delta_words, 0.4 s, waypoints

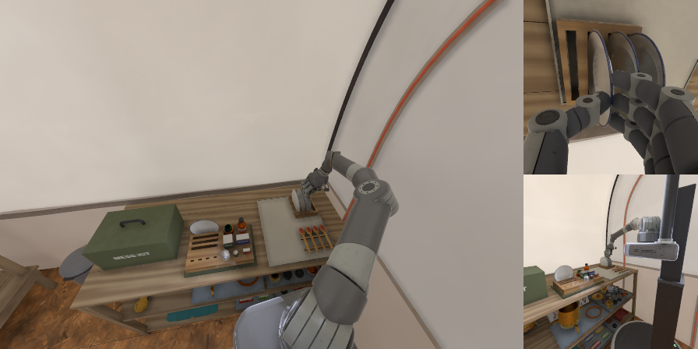R 293 792 770, -29 95 8, -94 -27 -20, 0, tips 0 -12 175, 30 8 177, 0 11 178, -30 8 177. Base. Camera 959, 0 64 76, 100 0 0

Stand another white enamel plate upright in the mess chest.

R up 75t500516493i500493497m500489496r500493497 B500500500
